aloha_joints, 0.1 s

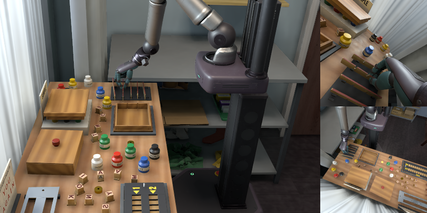R joints 21 51 -11 120 -43 -38 20, 472 -157 832, 7 0 -100, 100 0 7, 0, tips 15 40 124, 24 53 125, 7 53 125, -10 40 62, -21 39 55. Torso joints 736. Base. Camera 465 1538 1693, -9 -86 -50, -100 8 5
[0.369, 0.888, -0.194, 2.089, -0.750, -0.666, 0.353, 0.00, 0.015, 0.040, 0.124, 0.024, 0.053, 0.125, 0.007, 0.053, 0.125, -0.010, 0.040, 0.062, -0.021, 0.039, 0.055, 0.736, 0.000, 0.000, 0.000]

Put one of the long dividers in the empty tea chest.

[0.369, 0.808, -0.185, 2.124, -0.784, -0.624, 0.385, 0.00, 0.017, 0.057, 0.118, 0.021, 0.045, 0.122, 0.006, 0.046, 0.121, -0.010, 0.040, 0.059, -0.021, 0.039, 0.054, 0.736, 0.000, 0.000, 0.000]
